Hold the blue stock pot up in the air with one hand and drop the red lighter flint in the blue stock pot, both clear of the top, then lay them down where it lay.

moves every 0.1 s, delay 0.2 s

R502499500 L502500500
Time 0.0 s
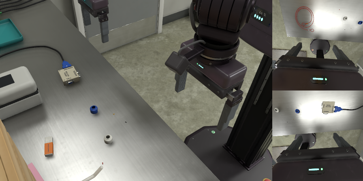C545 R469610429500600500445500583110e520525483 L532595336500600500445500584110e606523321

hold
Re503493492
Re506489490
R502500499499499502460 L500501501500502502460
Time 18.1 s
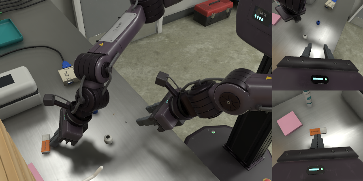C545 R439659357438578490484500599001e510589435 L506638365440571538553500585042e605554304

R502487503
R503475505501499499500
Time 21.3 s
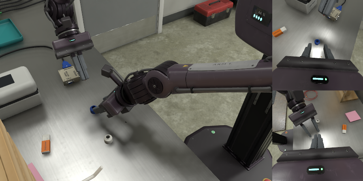C545 R463628394536571439414501450001e504566479 L472650387440571537552500585042e576567329

R504497503500496500500
hold
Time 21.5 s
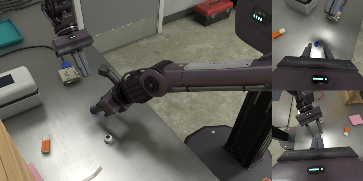C545 R465627396540571442418500443001e503563476 L470650388440571537552500585042e574568331

R503500501
hold
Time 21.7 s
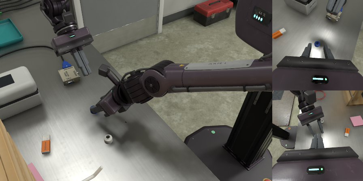C545 R465626396542570443419499441001e503562474 L470650387440571537552500585042e574568331

L502499500
hold
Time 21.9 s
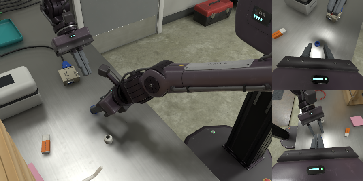C545 R465626396542571443419500441001e503562474 L470651387440571537552500585042e574568331

R503499498
R504500497 L502498499
hold
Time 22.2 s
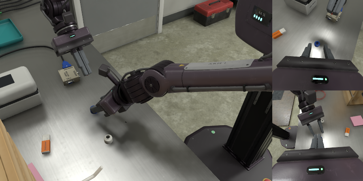C545 R465626396542571443419500441001e503562474 L470651388440571537552500585042e574568331

hold
L498507503
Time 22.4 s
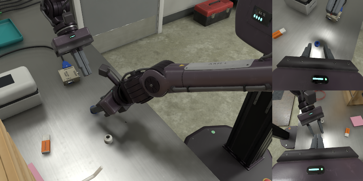C545 R465626396542571443419500441001e503562474 L470650387440571537552500585042e575568331

L494515505
L493515506
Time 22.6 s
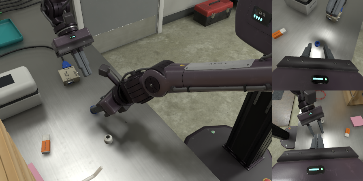C545 R465626395542571443419500441001e503562474 L470650387440571537552500585042e575568331

L494511504
L496508504
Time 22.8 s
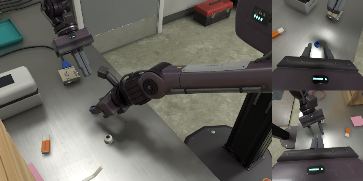C545 R465626395542571443419500441001e503562474 L469654389440571537552500585042e573571333

L497505503
L499502501
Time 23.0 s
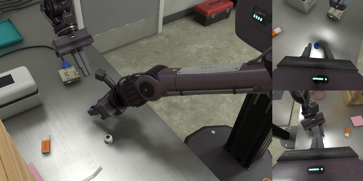C545 R465627396542571443419500441001e503562474 L467657390440571537552500585042e572573336

hold
hold
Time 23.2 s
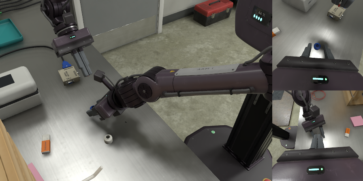C545 R465626395542571443419500441001e503562474 L466658390440571537552500585042e571575337

L502499500499500500460
L502499500499500500460
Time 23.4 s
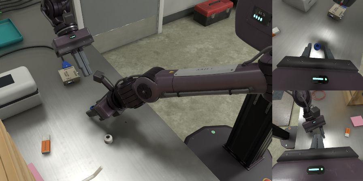C545 R465626396542571443419500441001e503562474 L466658390440571537552500585042e571575338

L502498500500500500460
L501498500500500500465
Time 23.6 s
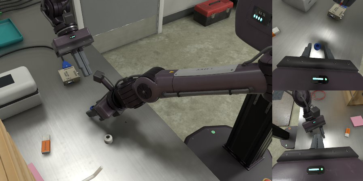C545 R465626395542571443419500441001e503562474 L466659390440571537552500585042e571575338

hold
L502499500
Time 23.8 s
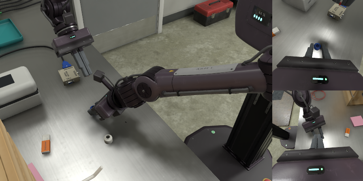C545 R465626396542571443419500441001e503562474 L466658390440571537552500585024e571575338

hold
hold
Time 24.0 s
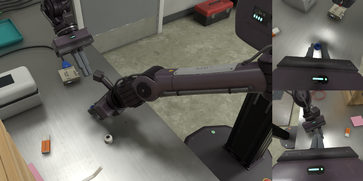C545 R465626396542571443419500441001e503562474 L466658390440571536552500585024e571575338

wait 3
R506501496 L502491500501505500500
R509504493501500500500 L503482501501510500500
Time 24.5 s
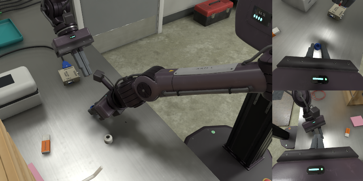C545 R465626396542571443419500441001e503562474 L466658390440571536552500585024e571575338

R507503495 L505474501500513500500
L506470502500516500500e498482501
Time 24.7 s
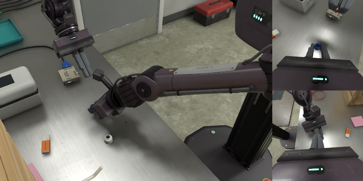C545 R466627394542571443419500441001e503563474 L466656391442571540557500582024e571574337

L505469502500517500500
R502499500 L505471502500515500500
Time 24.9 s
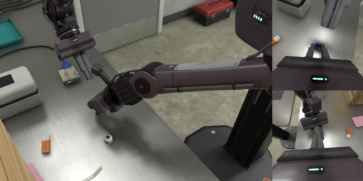C545 R467628393542571443419500441001e503563474 L467650391447571546565500576024e572571336

L505478502500511500500
L504485500500508500500
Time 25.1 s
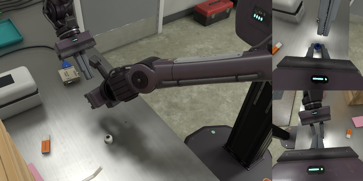C545 R467628394542571443419500441001e503563474 L467643391453571552574500567024e572566337

L503493500
hold
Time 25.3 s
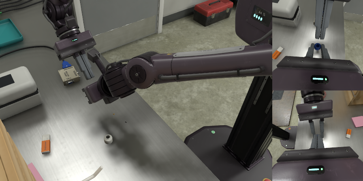C545 R467628394542571443419500441001e503563474 L468639392457571556579500561024e572564337

L502499500
hold
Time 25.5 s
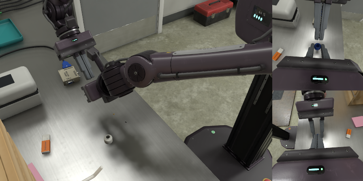C545 R467628393542571443419500441001e503563474 L468638392458571557581500559024e571563337

R503500499
R506504495
R509508491499500500500
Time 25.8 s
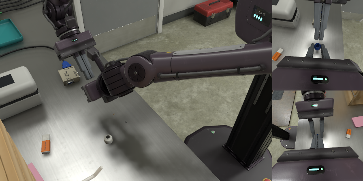C545 R467628393542571443419500441001e503563474 L468638392458571557581500559024e571563337

R509508492
R507505495
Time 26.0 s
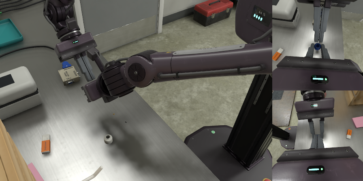C545 R468629392542571443420500441001e503564474 L468638392458571557580500559024e571563337

hold
hold
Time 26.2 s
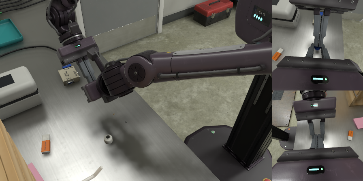C545 R469631390542570443420500441001e503566475 L468638392458571557580500559024e571563337

R502499500
hold
R502499499500500500513
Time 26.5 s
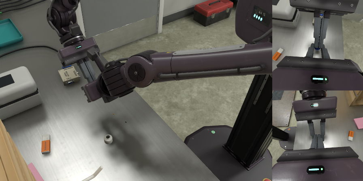C545 R470631390542570443419500441001e503566475 L468638392458571557580500559024e571563337

hold
hold
hold
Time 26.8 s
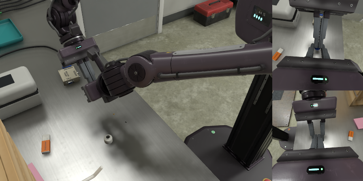C545 R470631390542570443419500441001e503566475 L468638392458571557580500559024e571563337

hold
hold
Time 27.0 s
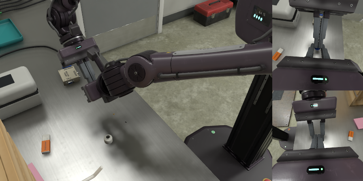C545 R470631390542570443419500441004e503566475 L468638392458571557580500559024e571563337

hold
hold
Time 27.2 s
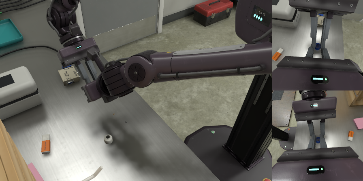C545 R470631390542570443419500441014e503566475 L468638392458571557580500559024e571563337

R498492506 L500507499500495500500
R493484513 L499516499500490500500
R489477518 L499523499500486501500
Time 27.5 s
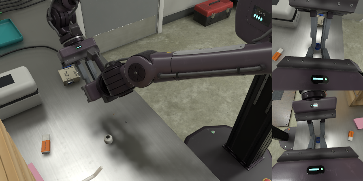C545 R470631390542570443419500441014e503566475 L468638392458571557580500559024e571563337

R487473521500500500526e502477490 L498527498500483501500
R487472520e503473489 L498527497501483501500
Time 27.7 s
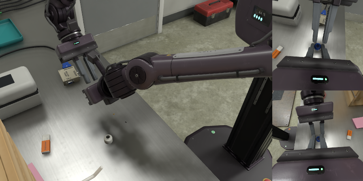C545 R468628393542570443419500441014e503564475 L468642391454571553576500565024e571565337

R488475518e503476487 L499524498501485500500
R492482514 L500516498500489500500
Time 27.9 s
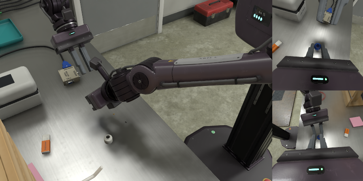C545 R464622397542570442419500441014e503559474 L467648391447571547567500574024e572569336

R496488509 L501509499499494500500
R499494504 L501507499500497500500
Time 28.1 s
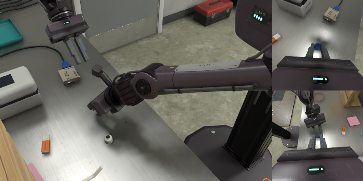C545 R461617402542570442419500441014e504554473 L466654391442571541558499582024e572573337

R502497501 L501507499500499500518e498506506
Le497502506
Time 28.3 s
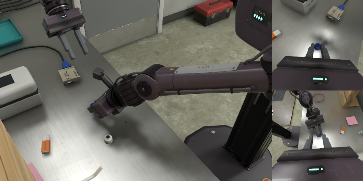C545 R459614404542570443419500441039e505551472 L466656390440571538553500585024e571574337

L502499500
L502499501
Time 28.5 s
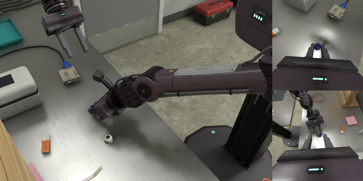C545 R459614404542570443419500441040e505551472 L466658390440571537552500585024e571575338

hold
hold
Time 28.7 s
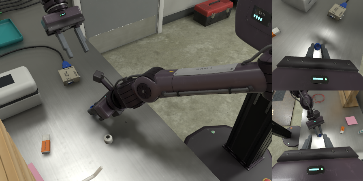C545 R459614404542570443419500441040e505551472 L466658390440571537553500585024e571575338

hold
hold
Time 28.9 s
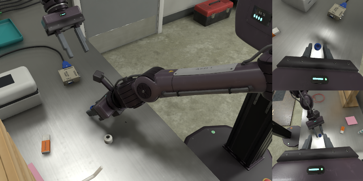C545 R459614404542570443419500441040e505551472 L466658390440571537553500585042e571575338

L508488497
L514477493
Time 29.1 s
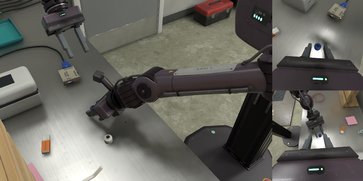C545 R459614404542570443419500441040e505551472 L466658390440571537553500585042e571575338

L519468488
L522463487e515474477
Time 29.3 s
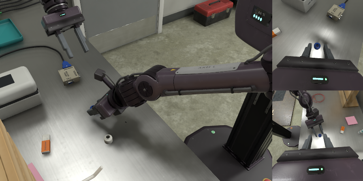C545 R459614404542570443419500441040e505551472 L467655390440571537553500585042e572573336

L522462487e516472480
L520465489e516476483
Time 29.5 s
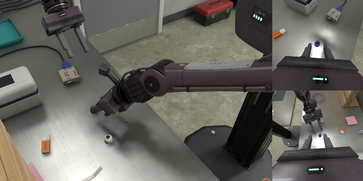C545 R459614404542570443419500441040e505551472 L472648387440571537552500585042e575568331

L516474492e512485488
L511482494e508490493
